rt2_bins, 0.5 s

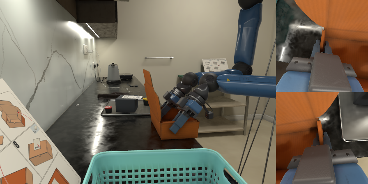R 556 -152 888, 66 -3 -75, -1 -100 4, 13. L 557 70 903, 67 13 -73, -2 -98 -19, 17. Base. Camera 763 712 1167, -12 -98 -18, -99 12 -1

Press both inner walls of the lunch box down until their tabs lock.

0 128 128 128 128 128 128 245 129 126 107 85 128 129 228 128 128 128
